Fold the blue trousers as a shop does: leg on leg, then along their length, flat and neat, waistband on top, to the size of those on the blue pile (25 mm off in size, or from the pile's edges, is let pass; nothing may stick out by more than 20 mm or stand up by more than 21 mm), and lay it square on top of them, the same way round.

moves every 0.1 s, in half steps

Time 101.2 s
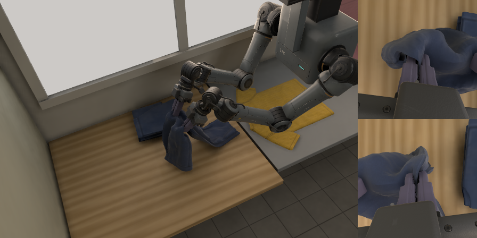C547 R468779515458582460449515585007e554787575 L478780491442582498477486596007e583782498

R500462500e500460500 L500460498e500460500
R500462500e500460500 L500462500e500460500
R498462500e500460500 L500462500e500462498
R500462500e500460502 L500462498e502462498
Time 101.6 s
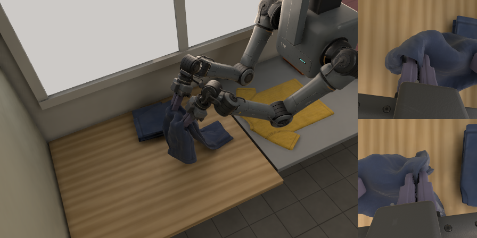C547 R468771515458582460449515585007e554778575 L479771491442582498477486596007e583773498

R500462500e502460502 L500462500e502460498
R500468500e503462504 L500468500e504462497
R500482500e503476504 L500482500e505476495
hold
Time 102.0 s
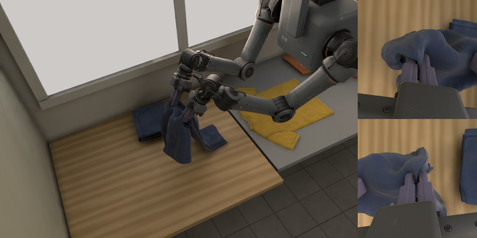C547 R468764515458582460449515585007e554770576 L478764491442582498477486596007e583765497

R500500502
hold
hold
hold
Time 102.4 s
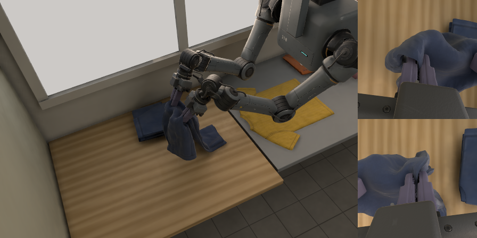C547 R468764515458582460449515585007e554770576 L479765491442582498477486596007e583766497

R502486500499500504500 L500486498498500502500
R502472500499500506500 L502472498497502506500
R502462500499500508500 L502460500497502510500
R504456499498500512500 L504456499495502509500
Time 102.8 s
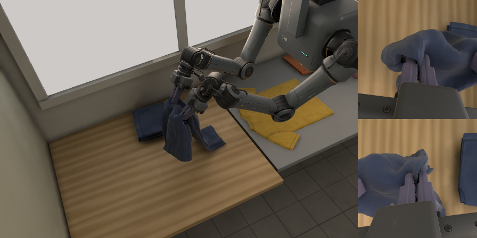C547 R468759515455580460449514585007e553770576 L479759491439579497479487597007e583765498

R504450499496500514500 L504448499492504511500
R504444501496500514500 L502442498494504513500
R504438501496500514500 L502438498494504513500
R504434501496500516500 L504434499492504513500
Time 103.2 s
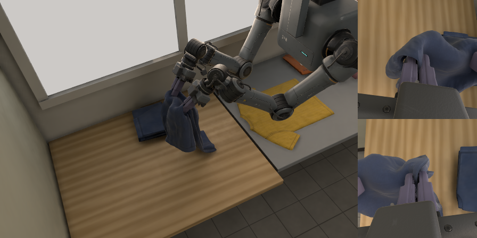C547 R469747515447573458448511585007e551769577 L480747491432573495482490598007e582764499

R504432501496500516500 L504430499492504515500
R504430501496500516500 L504430499492504515500
R504430501496500518500 L504430499492502515500
R504428501496500518500 L504428499494502517500
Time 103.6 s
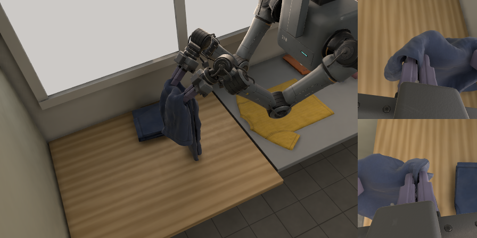C547 R470732515438565455447507584007e546767578 L481732491424565493486494599007e579761500

R504430501496500518500 L504428499494502517500
R502432500496500516500 L504432499494502515500
R502434502496500516500 L504434501494502513500
R502438502496500516500 L502438500494500513500
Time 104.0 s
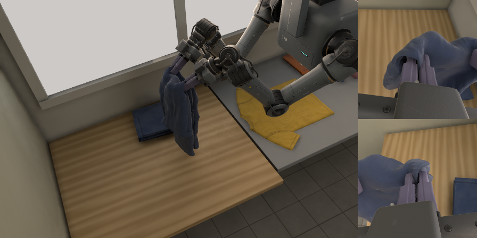C547 R471717515431555453446504584007e541763578 L482717491417555492488497599007e576758500

R502444502498500514500 L502442500494500513500
R502450500498500512500 L502450498494502511500
R502458500497500510500 L502458498495502509500
R502466502497502508500 L502466500497500508500
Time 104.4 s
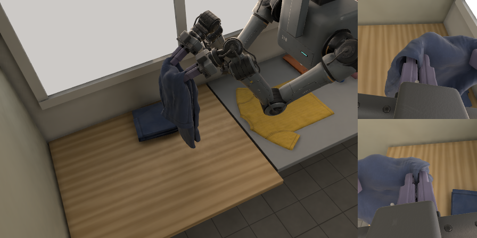C547 R472706515426547452446501584007e537759578 L482706491412547491489499599007e573755498

R500480502 L502480500
R498494502500500502500
hold
hold
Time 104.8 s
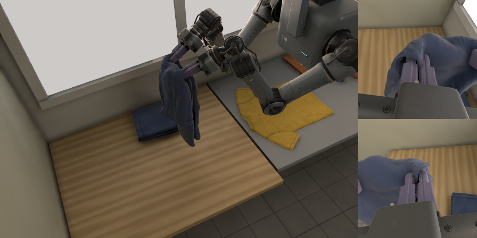C547 R472703515425545452446500584007e536758578 L482703491411545491489499599007e573754498

hold
hold
hold
hold
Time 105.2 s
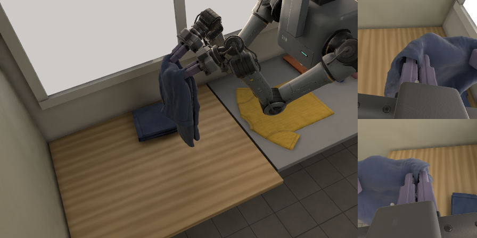C547 R472703515425545452446500584007e536758578 L482703491411545491489499599007e573754498

hold
hold
hold
hold
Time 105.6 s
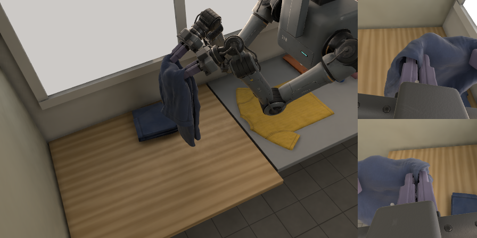C547 R472703515425545452446500584007e536758578 L482703491411546491489499599007e573754498

hold
hold
hold
hold
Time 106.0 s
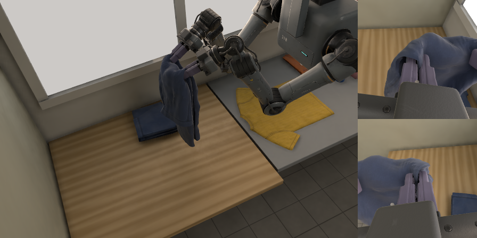C547 R472703515425545452446500584007e536758578 L482703491411546491489499599007e573754498

hold
hold
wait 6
B500500496
B500501484
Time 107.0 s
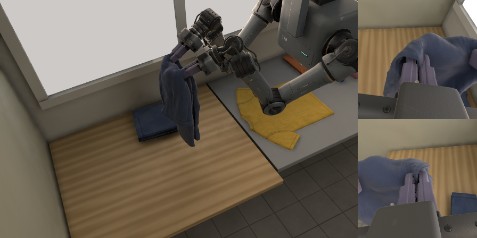C547 R471703516425545452447500585007e536758578 L482703492411546492490499600007e572754498

B500502466
B499503451
B499504442
B499504440
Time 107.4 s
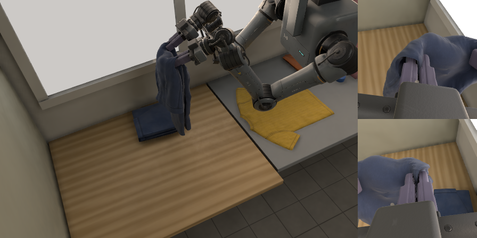C547 R467703539418545465460500592007e540758589 L474703514411546505506499600007e565754505

B499504444
B500503456
B500502473
hold
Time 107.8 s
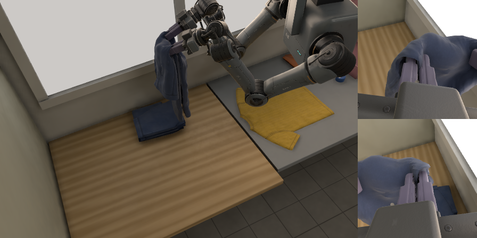C547 R467703557415545474471500596007e546758599 L470703531412546516517499599007e559754512

hold
R500500500500500500500 L500500500 B500500500
hold
hold
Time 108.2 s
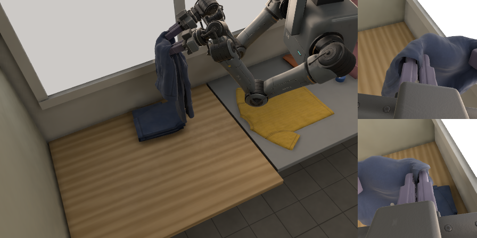C547 R467703557415545474471501596007e546758599 L470703531412546516517499599007e559754512

hold
hold
hold
hold
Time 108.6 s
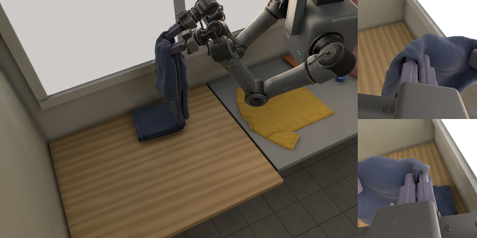C547 R467703557415545474471501596007e546758599 L470703531412546515517499599007e559754512

hold
hold
hold
hold
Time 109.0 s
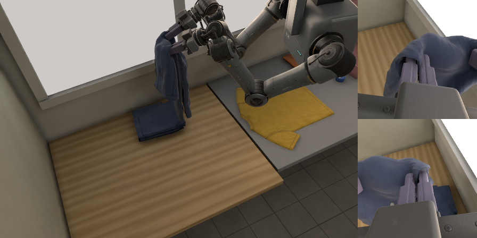C547 R467703557415545474471501596007e546758599 L470703531412546515517499599007e559754512

hold
hold
hold
hold
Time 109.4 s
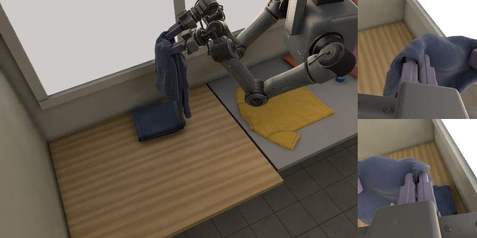C547 R467703557415545474471501596007e546758599 L470703531412546515517499599007e559754512

hold
hold
hold
hold
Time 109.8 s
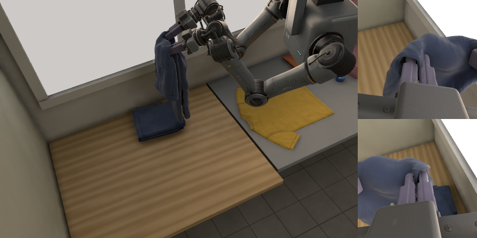C547 R467703557415545474471501596007e546758599 L470703531412546515517499599007e559754512

hold
hold
hold
hold
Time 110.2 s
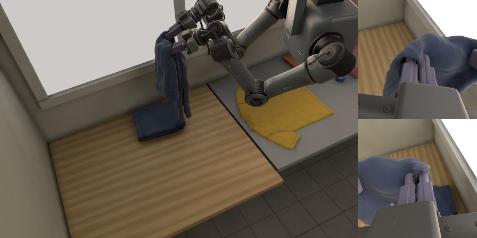C547 R467703557415545474471501596007e546758599 L470703531412546515517499599007e559754512

hold
hold
hold
hold
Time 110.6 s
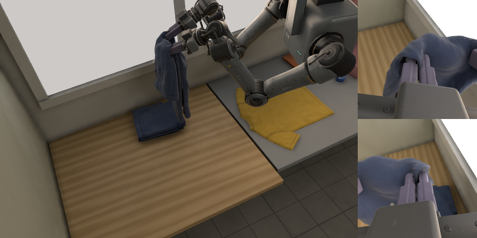C547 R467703557415545474471501596007e546758599 L470703531412546515517499599007e559754512

hold
hold
R498500502 L498500502
R495500507 L497500505
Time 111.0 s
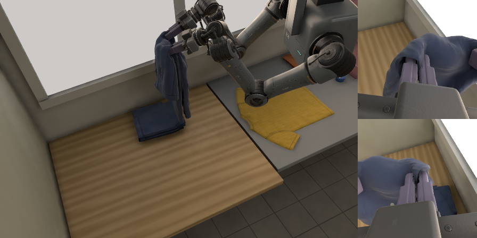C547 R467703557415545474471501596007e546758599 L470704531412546515517499599007e559754512

R492502511 L495500509
R490502514500498500500 L494502513500498500500
R488504516 L492502517
R487504518 L491504520500498500500
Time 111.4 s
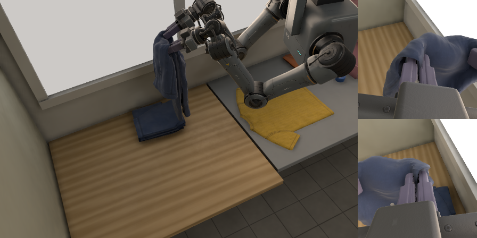C547 R464704560415545473470501595007e547759597 L468704535412546515516499599007e558753509

R483504525502498500500 L487504522
R483504525 L488504526500498500500
R483504525500498502500 L488504526500496500500
R481504525 L488504526
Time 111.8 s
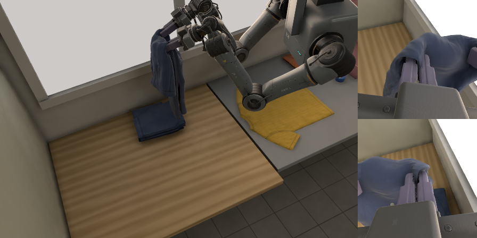C547 R460705566415545472468500595007e549759595 L466705540412546512514499599007e555751504

R480504525 L486504526498498500500
R480504527500498500500 L486504528
R482504527 L488504526500498502500
R483504523 L490504526
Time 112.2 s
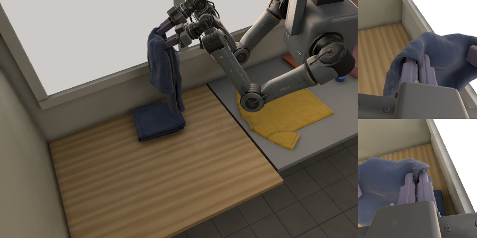C547 R456706571416545470467501594007e549759591 L463706546411545511512500599007e552748499

R483502523502500500500 L489504524500498500500
R485502522502498500500 L489504524
R489502518 L491502520
R490504514 L492502513500498500500
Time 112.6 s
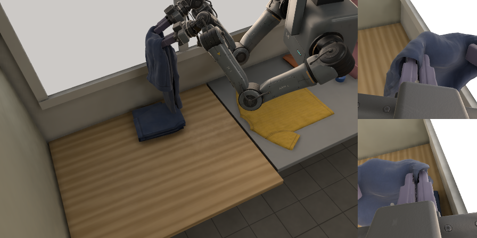C547 R453707575416546470466500594007e549757589 L461707551412546510511500599007e550745498

R492502511 L496500511
R495500509 L497500509
R499500504500498500500
hold
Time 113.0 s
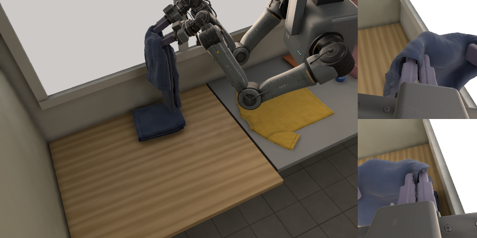C547 R452707577417546469465500594007e549757588 L460707552411546509510500599007e550743498

hold
hold
hold
hold
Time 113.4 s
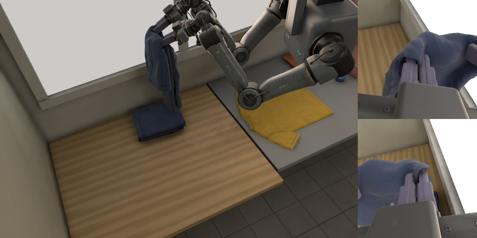C547 R452707577417546469465500594007e549757588 L460707552411545509510500599007e550743498

hold
hold
hold
R492506499 L494506499
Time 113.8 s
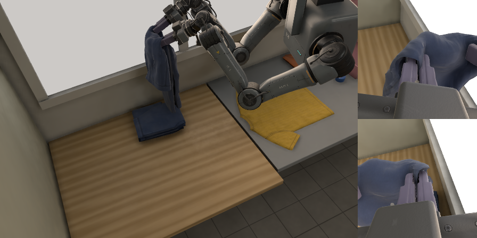C547 R452708577417546469465500594007e549757588 L460708552411545509511500599007e550743498

R486514500500502502500 L486514500
R484518498 L482518499500502500500
R482520499500502500500 L482518499
R480520499 L481520497500502500500
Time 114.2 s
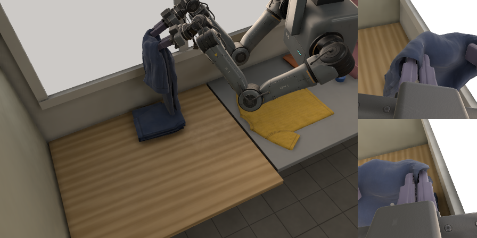C547 R448712576416545470467500594007e549758590 L456712552412546510512500599007e550743495

R477520497500502500500 L477518497500502502500
R475520496498504502500 L475520496500504502500
R471520494 L473520494
R469520495500504502500 L471520492500504502500
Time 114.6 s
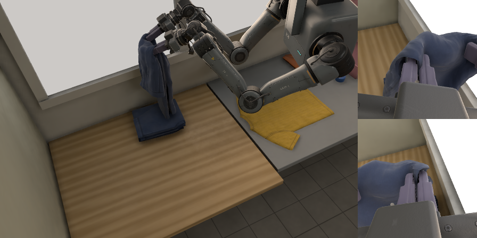C547 R442716575415545472468500595007e549760594 L450717551412545512514500599007e549743492

R469520493500504502500 L468518491501504504500
R466522491498504502500 L466520491501504504500e496488474
R466522491499504504500 L466524489
R468524491 L466524489500504502500
